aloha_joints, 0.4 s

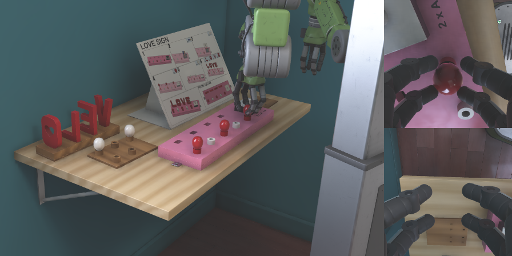R joints 33 -23 78 60 117 152 -27, 405 -408 175, 0 0 -100, -35 94 0, 30, tips 18 -23 146, 18 23 147, -18 23 146, -18 -23 147. L joints -43 6 74 4 148 101 -173, 437 -139 76, 0 1 -100, -100 8 0, 22, tips 18 20 146, 18 -18 147, -18 -18 147, -18 19 146. Torso joints 770. Base. Camera -723 1113 732, 69 -60 -40, -64 -76 4
[-0.756, 0.109, 1.293, 0.063, 2.591, 1.769, -3.011, 0.17, 0.018, 0.020, 0.146, 0.018, -0.018, 0.147, -0.018, -0.018, 0.147, -0.018, 0.019, 0.146, 0.575, -0.408, 1.364, 1.041, 2.037, 2.647, -0.465, 0.24, 0.018, -0.023, 0.146, 0.018, 0.023, 0.147, -0.018, 0.023, 0.146, -0.018, -0.023, 0.147, 0.770, 0.000, 0.000, 0.000]

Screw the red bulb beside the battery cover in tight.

[-0.755, 0.102, 1.292, 0.098, 2.573, 1.809, -2.934, 0.21, 0.018, 0.021, 0.147, 0.018, -0.021, 0.147, -0.018, -0.021, 0.147, -0.018, 0.021, 0.146, 0.574, -0.414, 1.395, 1.023, 2.021, 2.666, -0.480, 0.24, 0.018, -0.023, 0.146, 0.018, 0.022, 0.147, -0.018, 0.023, 0.146, -0.018, -0.024, 0.146, 0.763, 0.000, 0.000, 0.000]
